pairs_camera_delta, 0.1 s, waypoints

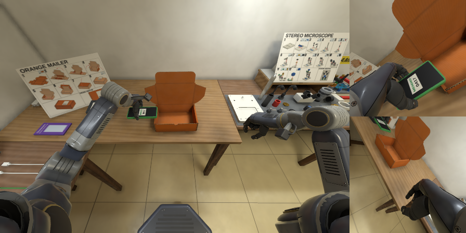R 329 74 548, 0 67 75, -50 -65 58, 12, tips 15 28 124, 15 65 125, 6 43 75, -10 40 66, -22 39 60. L -187 -27 658, 0 65 76, 1 76 -65, 70, tips 14 -2 124, 21 -88 125, 4 -88 125, -13 -87 122, -27 -84 109. Base. Head 0 48. Camera 1360, 0 -67 -75

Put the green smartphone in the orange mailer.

R: position x=-1 y=+0 z=+0 rotation rx=+0.1 ry=-0.4 rz=-0.5 grip=+1 thumb thumb_x=+0 thumb_y=+0 thumb_z=+0 index index_x=+0 index_y=+0 index_z=+0 middle middle_x=+0 middle_y=+0 middle_z=+0 ring ring_x=+0 ring_y=+0 ring_z=+0 little little_x=+0 little_y=+0 little_z=+0 | L: position x=+54 y=-6 z=+4 rotation rx=+0.3 ry=+0.7 rz=+1.5 grip=-15 thumb thumb_x=+0 thumb_y=-36 thumb_z=-4 index index_x=+0 index_y=+17 index_z=-1 middle middle_x=+0 middle_y=+11 middle_z=-1 ring ring_x=+0 ring_y=+4 ring_z=+0 | base forward=-1 left=-1 turn_left=+0.0 | head pan=+0.1 tilt=+0.0
